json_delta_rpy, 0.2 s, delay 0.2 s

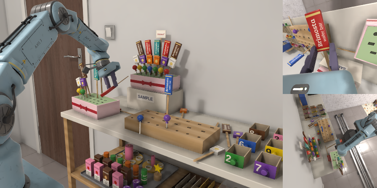R 622 191 162, -13 -49 -86, -6 87 -49, 31. Base. Camera -96 -557 391, 76 60 -25, 62 -78 1

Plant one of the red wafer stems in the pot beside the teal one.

{"arm": {"position": {"x": 0.9, "y": 1.3, "z": 13.4}, "rotation": {"roll": -11.6, "pitch": 1.9, "yaw": 10.0}, "grip": 0.36}}
